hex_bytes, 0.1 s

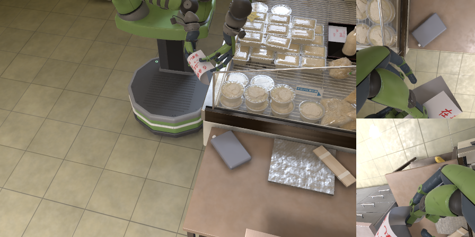R 18 1076 1112, 32 17 -93, -27 96 9, 0, tips 17 36 146, 22 48 145, 6 35 68. L 55 1049 1089, -79 53 -30, -50 -85 -19, 47, tips 16 3 144, 15 -85 144, 6 -33 81. Camera 2183, -5 79 62, 100 6 0

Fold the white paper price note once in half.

7FC8008027FA7F4840FFF8008008008008008008008008008017EA7FF800800800995800800800800800800800800800
